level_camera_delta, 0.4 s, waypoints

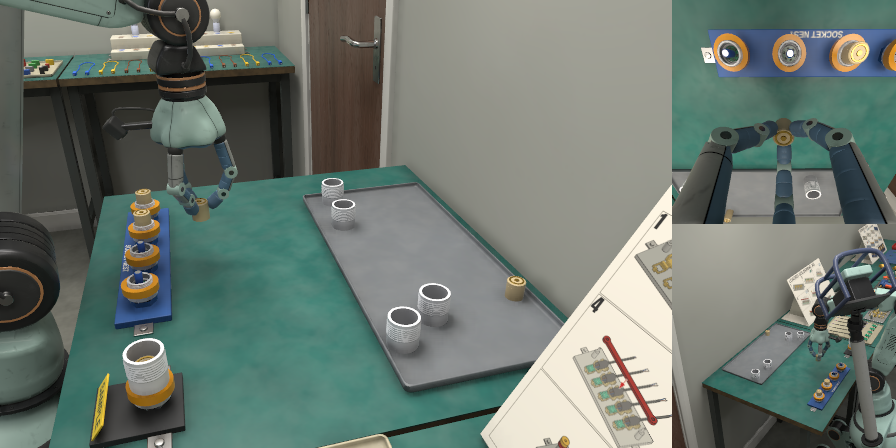R -194 330 704, 1 100 1, 25 -1 97, 18, tips 0 -17 145, 14 8 146, -16 9 145. Base. Camera 444, 0 46 89, 100 0 0

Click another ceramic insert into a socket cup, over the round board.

R428508486500500501485t500521489i474485481m525483482 B500500500
